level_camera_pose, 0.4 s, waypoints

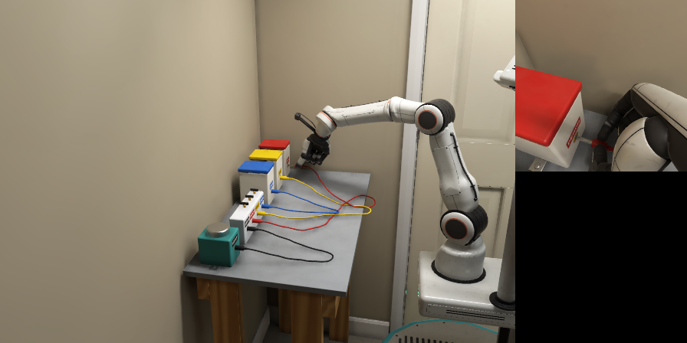R 139 733 1917, -50 86 -2, 28 18 94, 0, tips 24 50 155, 26 78 157, 9 64 89, -14 61 80, -31 60 72. Base. Camera 1624, -2 36 93, 100 4 0
R535683729450586498528518594000t500500500i500500500m500500500r500500500l500500500 B500500500

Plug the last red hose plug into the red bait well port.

R534683730450586498528518594000t502512495i502489494m500500501l501500500
